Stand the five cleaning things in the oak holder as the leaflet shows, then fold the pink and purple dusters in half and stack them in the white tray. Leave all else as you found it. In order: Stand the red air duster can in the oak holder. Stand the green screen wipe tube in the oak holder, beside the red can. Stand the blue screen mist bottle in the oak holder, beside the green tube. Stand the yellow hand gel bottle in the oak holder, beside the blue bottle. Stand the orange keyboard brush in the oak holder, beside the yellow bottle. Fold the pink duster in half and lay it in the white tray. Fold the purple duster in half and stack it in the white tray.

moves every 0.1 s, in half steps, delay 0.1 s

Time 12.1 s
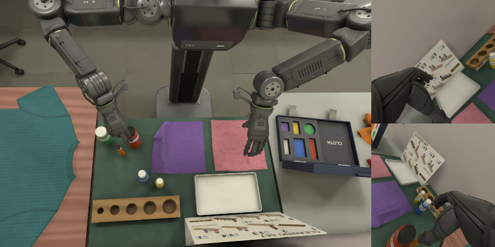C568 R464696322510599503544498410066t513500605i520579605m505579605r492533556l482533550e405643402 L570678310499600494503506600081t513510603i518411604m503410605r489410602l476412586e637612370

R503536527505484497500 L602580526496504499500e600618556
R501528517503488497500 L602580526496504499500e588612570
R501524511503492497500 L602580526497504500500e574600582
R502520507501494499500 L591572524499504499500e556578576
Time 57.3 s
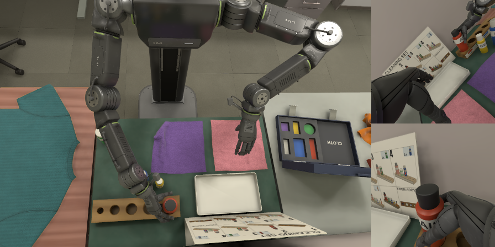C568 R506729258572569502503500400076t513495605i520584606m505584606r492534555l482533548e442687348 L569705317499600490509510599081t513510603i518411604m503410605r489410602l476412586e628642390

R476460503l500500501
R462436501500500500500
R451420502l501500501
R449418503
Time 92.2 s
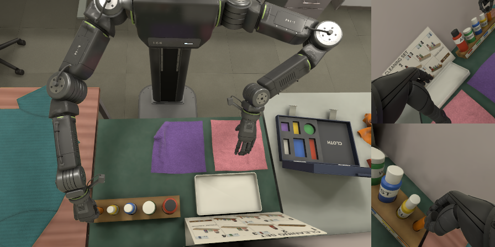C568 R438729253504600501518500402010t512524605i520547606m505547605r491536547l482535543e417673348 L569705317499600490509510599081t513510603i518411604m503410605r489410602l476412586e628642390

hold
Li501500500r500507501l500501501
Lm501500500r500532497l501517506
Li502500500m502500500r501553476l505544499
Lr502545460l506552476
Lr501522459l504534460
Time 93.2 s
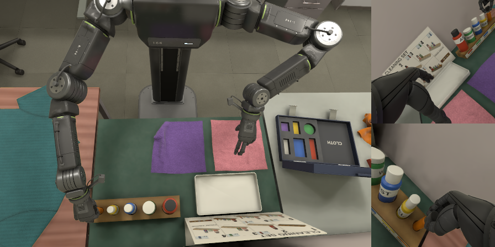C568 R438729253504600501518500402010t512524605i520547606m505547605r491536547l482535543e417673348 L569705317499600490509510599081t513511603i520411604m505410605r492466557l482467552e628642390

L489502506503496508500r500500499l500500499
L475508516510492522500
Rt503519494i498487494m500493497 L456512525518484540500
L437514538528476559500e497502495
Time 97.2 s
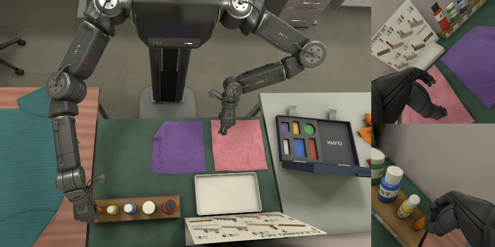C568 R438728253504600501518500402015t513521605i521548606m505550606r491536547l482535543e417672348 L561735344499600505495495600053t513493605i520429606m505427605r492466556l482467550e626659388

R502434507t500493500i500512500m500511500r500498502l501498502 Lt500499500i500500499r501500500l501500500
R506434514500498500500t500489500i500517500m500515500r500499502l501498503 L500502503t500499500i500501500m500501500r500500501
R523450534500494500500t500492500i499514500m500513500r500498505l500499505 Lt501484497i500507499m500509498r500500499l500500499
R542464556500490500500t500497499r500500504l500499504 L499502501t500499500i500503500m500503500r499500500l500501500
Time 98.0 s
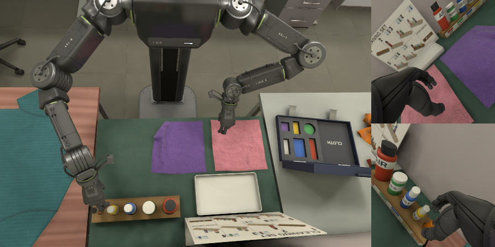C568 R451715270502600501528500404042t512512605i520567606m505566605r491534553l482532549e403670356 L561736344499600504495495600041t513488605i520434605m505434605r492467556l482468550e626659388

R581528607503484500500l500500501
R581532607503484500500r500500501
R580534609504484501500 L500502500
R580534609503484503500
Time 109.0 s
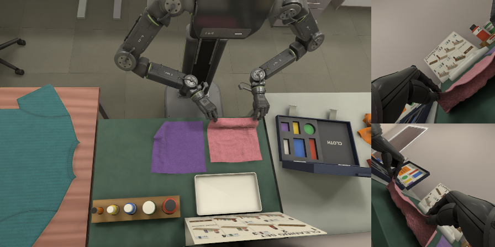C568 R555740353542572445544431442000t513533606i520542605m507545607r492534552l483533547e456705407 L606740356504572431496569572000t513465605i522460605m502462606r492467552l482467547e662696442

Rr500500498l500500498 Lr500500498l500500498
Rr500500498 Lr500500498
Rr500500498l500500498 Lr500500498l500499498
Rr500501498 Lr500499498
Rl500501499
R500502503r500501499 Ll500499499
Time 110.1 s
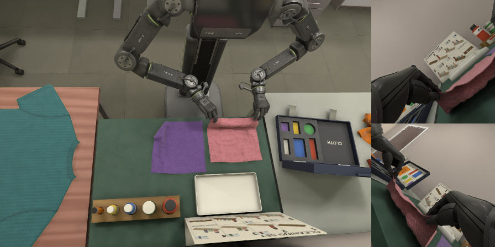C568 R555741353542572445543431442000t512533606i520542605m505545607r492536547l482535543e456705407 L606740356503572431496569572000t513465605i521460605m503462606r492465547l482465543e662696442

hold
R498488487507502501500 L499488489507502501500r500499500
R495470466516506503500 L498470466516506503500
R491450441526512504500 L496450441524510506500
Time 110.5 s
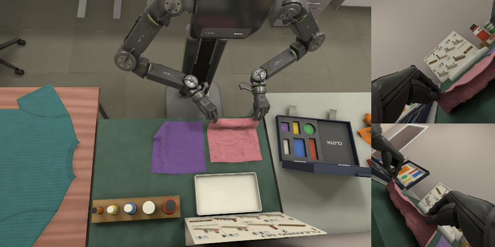C568 R555739351541575447543433439000t512533606i520542605m505545607r492536547l482535542e456704405 L606739354502575434496566575000t513465605i521460605m503462606r491464547l482465543e663695440

R490436421534514504500e498458418 L494436422533512508500
R489428413539516505500e501446402 L490426411537514509500
R490424408541516505500 L492422407540516512500
R489424410543518506500 L492422407540516512500
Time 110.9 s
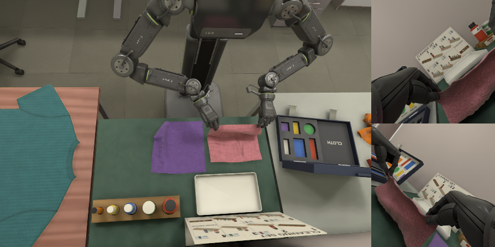C568 R553728336534586461538450422000t512534606i520542606m505545607r492536547l482535542e456696390 L605727339494587451500549587000t513465605i521460605m503462606r491464547l482465543e667690426

R489422410543518506500 L492420410540514512500
R487422409543518506500 L490420408540514512500
R487422409543516506500 L492420407540514512500e488450387
R486420407540516506500 L489420404539514510500
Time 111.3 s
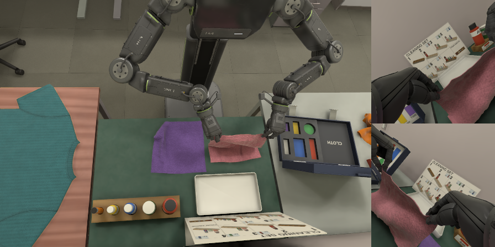C568 R551716322528593479531470410000t512534606i520542606m505545607r492536547l482535542e459687378 L603716325485595472504529596000t513465605i521460605m503462606r491464547l482465543e668684413

R483418405536514505500e534424431 L487420403536512511500
R482424412529512504500e531432444 L483426410529510510500
R481434425520508502500 L483434423520508507500
R482444436513506501500 L482444433513504503500
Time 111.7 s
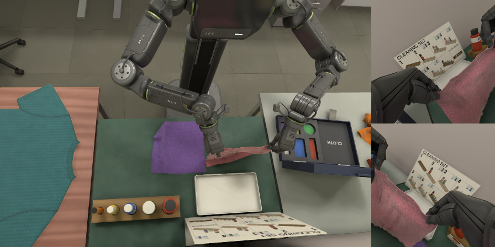C568 R548702304524597498524492403000t512534606i520542606m505545607r492536547l482535542e465672364 L600701307477597495511508599000t513464605i522459605m503462606r491464547l482465543e661676390

R481448440508504499500 L482448439509502502500
R478450440 L481452440
R478450440501502501500 L481452440
R478452443 L481454443
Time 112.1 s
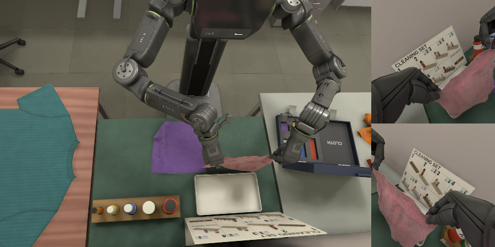C568 R545693293524597501522496403000t512534606i520543606m505545607r492536547l482535542e469666360 L597692296476597499512504599000t513464605i522459605m503462606r491464547l482465543e653672379

R481456449 L481456449
R485468463 L485468463
R490480481 L493482481
hold
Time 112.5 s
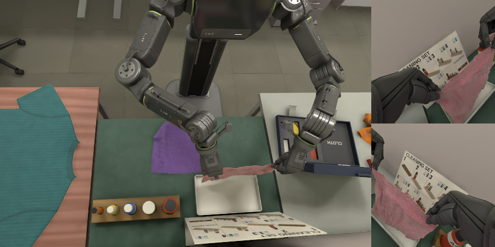C568 R542687285524597502522496402000t512534606i520543606m505545607r492536547l482535542e472663357 L594687289476597499512504599000t513464605i522459605m503462606r491464547l482465543e647668373

hold
R500498503 L500498503500500500500
hold
hold
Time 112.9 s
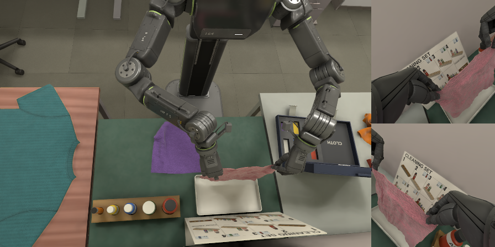C568 R542687285524597501522496402000t512534606i520543606m505545607r492536547l482535542e472662357 L594686288476597499512504599000t513464605i522459605m503462606r491464547l482465543e647668373

L500498503
hold
hold
hold
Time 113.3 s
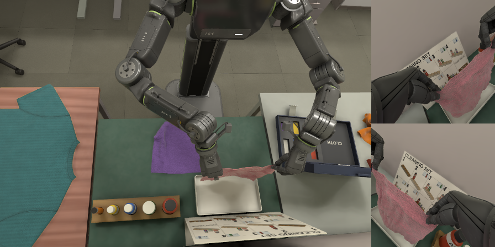C568 R542687285524597501522496402000t512534606i520543606m505545607r492536547l482535542e472663357 L594686288476597499512504599000t513464605i522459605m503462606r491464547l482465543e647668373

hold
hold
hold
hold
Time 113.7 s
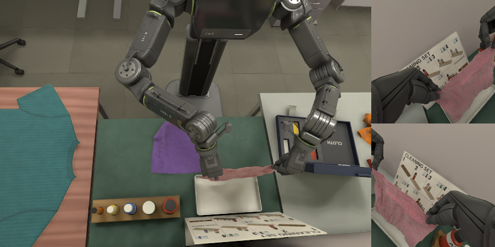C568 R542687285524597501522496402000t512534606i520543606m505545607r492536547l482535542e472663357 L594686288476597499512504599000t513464605i522459605m503462606r491464547l482465543e647668373

hold
hold
hold
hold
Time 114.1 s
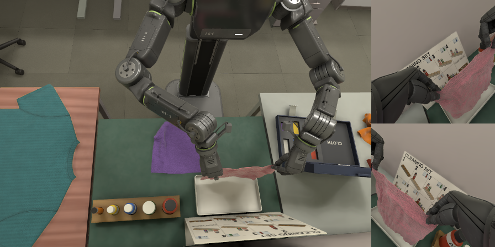C568 R542687285524597501522496402000t512534606i520543606m505545607r492536547l482535542e472663357 L594686288476597499512504599000t513464605i522459605m503462606r491464547l482465543e647668373

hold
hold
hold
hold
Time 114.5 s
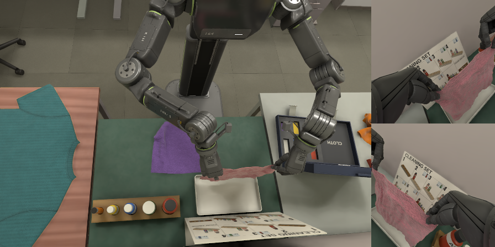C568 R542687285524597501522496402000t512534606i520543606m505545607r492536547l482535542e472663357 L594686288476597499512504599000t513464605i522459605m503462606r491464547l482465543e647668373

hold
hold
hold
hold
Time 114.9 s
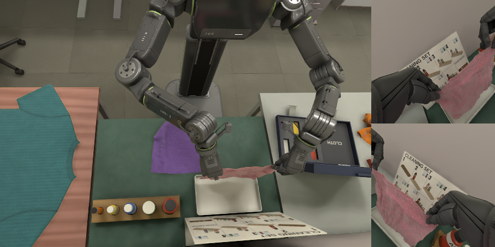C568 R542687285524597501522496402000t512534606i520543606m505545607r492536547l482535542e472663357 L594686288476597499512504599000t513464605i522459605m503462606r491464547l482465543e647668373

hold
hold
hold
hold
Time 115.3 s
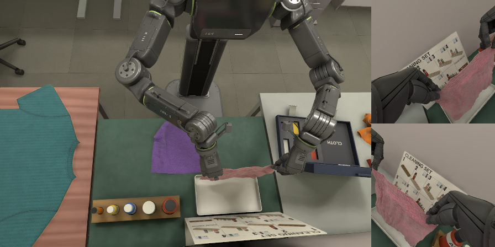C568 R542687285524597501522496402000t512534606i520543606m505545607r492536547l482535542e472663357 L594686288476597499512504599000t513464605i522459605m503462606r491464547l482465543e647668373

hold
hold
R504512504 L506510505
R510526506 L512522505
R512540505 L512536505
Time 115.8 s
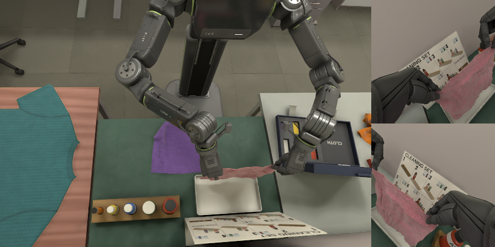C568 R543688285524597501522496402000t512534606i520543606m505545607r492536547l482535542e472663357 L595687289476597499512504599000t513464605i522459605m503462606r491464547l482465543e647668373

R507544501 L507542501
R502544491 L502544491
R500542479 L501542477
R500538457 L503536457
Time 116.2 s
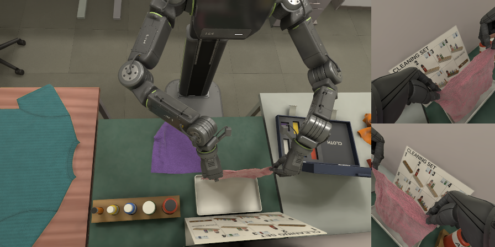C568 R544697284524597501522496402000t512534606i520543606m505545607r492536547l482535542e474667358 L596696287476597499512504599000t513464605i522459605m503462606r491464547l482465543e647672374

R502534440499500499500e547498483 L505534440499500499500
R502542432493502499500 L504540432493498499500
R502552432487504499500 L503552433487496499500
R502566438482506500500 L503566439480496498500
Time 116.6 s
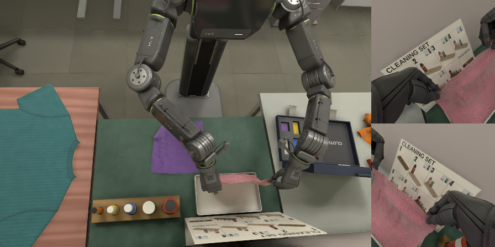C568 R545704272524597499521493402000t512534606i520543606m505545607r492536547l482535542e482668355 L597703275476597497512506599000t513464605i522459605m503462606r491464547l482465543e638672370

R502578446476506500500 L502578446476494497500
R503586452473506500500 L503586452473494497500
R502590456473506500500 L502590456474494499500
R500592473476506500500 L500592473477494499500
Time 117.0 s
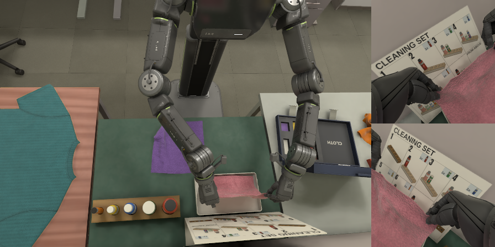C568 R545717263524596486518482403000t512534606i520542606m505545607r492536547l482535542e489672356 L597716266477596484509518598000t513464605i522459605m503462606r491464547l482465543e632676369

R498590490480506498500 L499590489482494500500
R498580509484504500500 L498580509
R496568520 L498568520
R495562533500500500500 L496562534503500500500e497522513
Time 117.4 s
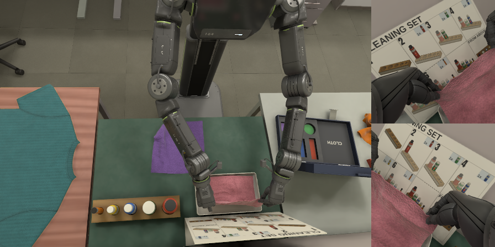C568 R545734261524594475515471406000t512534606i520542606m505545607r492536547l482535542e496681359 L597733264478594474507528596000t513464605i522459605m503462606r491464547l482465543e625683370

R494560543510498501500 L497562546511502499500
R495552554523494501500 L496554555521506500500
R495544560533492502500 L495544563531508501500
R495530557536490502500 L496530558531508501500
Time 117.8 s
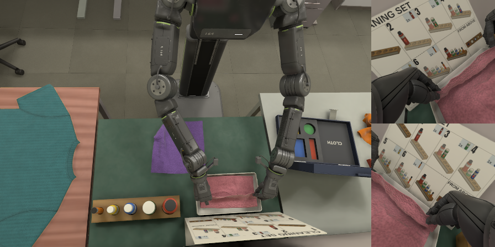C568 R544744269524596486518481403000t512534606i520542606m505545607r492536547l482535542e494685361 L596744273477596485509517598000t513464605i522459605m503462606r491464547l482465543e627687373

R496522550531492501500e493490493 L496522550528508501500
R498510533521494500500e498490493 L498512533518506500500
hold
hold
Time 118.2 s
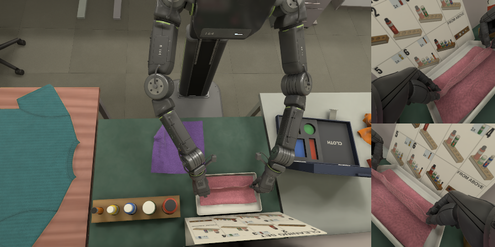C568 R544747276524597500522495402000t512534606i520542606m505545607r492536547l482535542e492684361 L596747279477597498512505599000t513464605i522459605m503462606r491464547l482465543e629687374

hold
R498472490 L501472490
R499446477 L500446476497498500500
R500418470 L501418469
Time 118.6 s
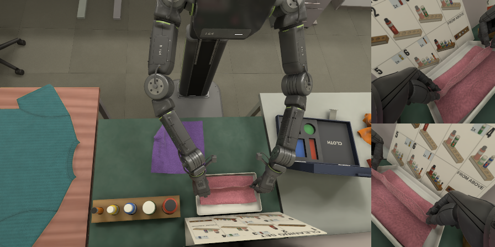C568 R544744274524597501522496402000t512534606i520542606m505545607r492536547l482535542e492682360 L596743277477597498512505599000t513464605i522459605m503462606r491464547l482465543e628685372

R500404476 L501404474497500500500
R498392496 L500392494
R498386517 L498386517e550466501
R497386537 L498382536
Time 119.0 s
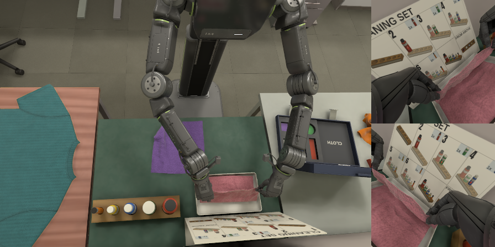C568 R544726271524597501522495402000t512534606i520542606m505545607r492536547l482535542e487675357 L596726275477597497512506599000t513464605i522459605m503462606r491464547l482465543e633680371

R496388547e436462500 L497386546503500500500
R496392550e445460499 L497390548
R496398547 L499396547
R497410540503500500500 L498406541
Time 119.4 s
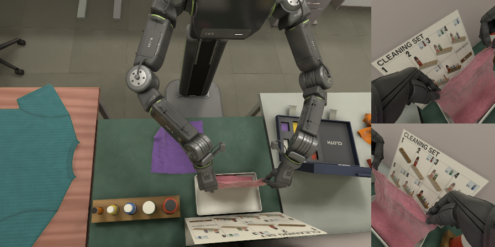C568 R544707279524597500522495402000t512534606i520542606m505545607r492536547l482535542e476669358 L596706282477597497512505599000t513464605i522459605m503462606r491464547l482465543e643674373

R498418536 L498418536503502500500
R498426533 L498426533
R498432533 L499432531
R496448534 L498448536
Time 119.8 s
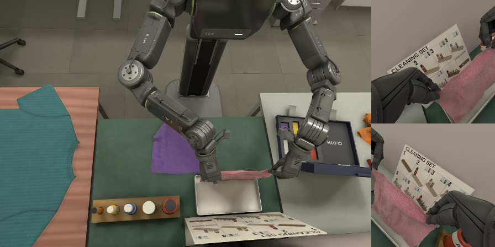C568 R543694285524597501521496402000t512534606i520542606m505545607r492536547l482535542e472664358 L595693288477597498512504599000t513464605i522459605m503462606r491464547l482465543e647670374

R498466538 L498466538
R498484541 L498482541
R497494543 L498494541501500501500
R497498543 L497498543
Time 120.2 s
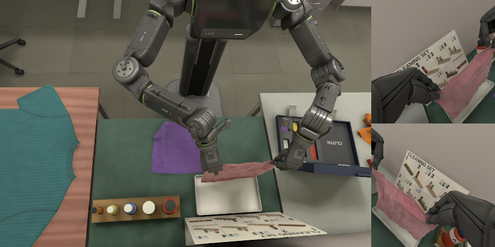C568 R543689291524597501521496402000t512534606i520542606m505545607r492536547l482535542e468663359 L595688294477597499512504599000t513464605i522459605m503462606r491464547l482465543e651670377

R497500540 L497500540
R496500529 L498500530
hold
hold
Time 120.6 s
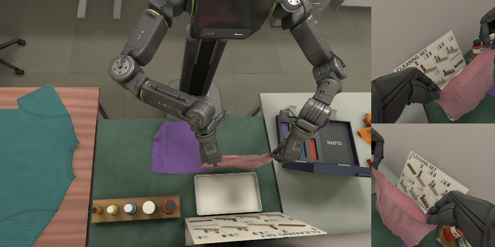C568 R542689296524597501521496402000t512534606i520543606m505545607r492536547l482535542e466664361 L595688299477597499512504599000t513464605i522459605m503462606r491464547l482465543e653670379

hold
hold
R500498503
Re499492499
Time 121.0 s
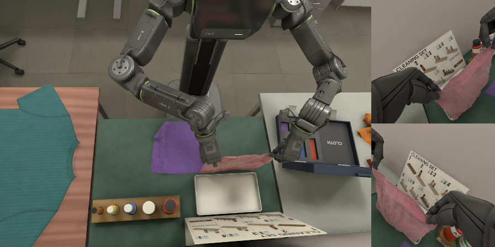C568 R542689296524597501521496402000t512534606i520543606m505545607r492536547l482535542e465664361 L595689299476597499512504599000t513464605i522459605m503462606r491464547l482465543e653671379

R500502503 L500502503
R500518500 L500516500
R500532497 L500532497
R500542494 L500542494
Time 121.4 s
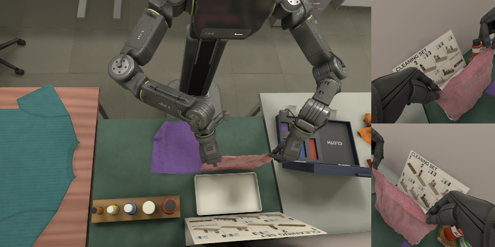C568 R543691296524597501521496402000t512534606i520542606m505545607r492536547l482535542e465664361 L595690299476597499512504599000t513464605i522459605m503462606r491464547l482465543e653671379

R499542489 L501540490
R498534475 L503532476
R501526463 L502524462
R500518452 L503516452
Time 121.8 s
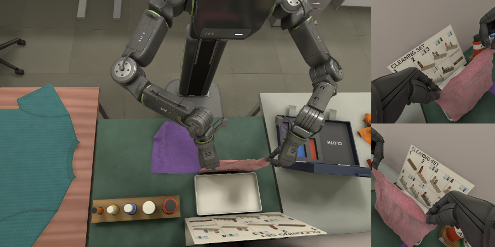C568 R543699292524597502522496402000t512534606i520543606m505545607r492536547l482535542e468667361 L595697295476597499512504599000t513464605i522459605m503462606r491464547l482465543e651674379

R502514446 L502514446e467490471
R502514443 L504514445
R502516443 L505514443
R502520443 L504520445
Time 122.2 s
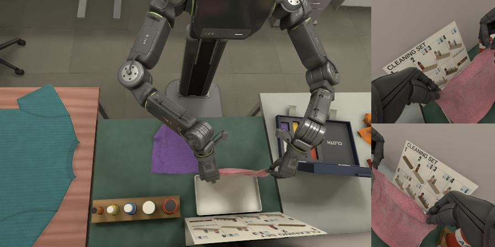C568 R543702282524597502522497402000t512534606i520543606m505545607r492536547l482535542e474667358 L595701285476597500512503599000t513464605i522459605m503462606r491464547l482465543e645672374

R502522443 L504522442
R502524443497500500500 L504526442
R502526443494502500500 L504526442496498499500
R502528443493502499500 L502526443493498499500
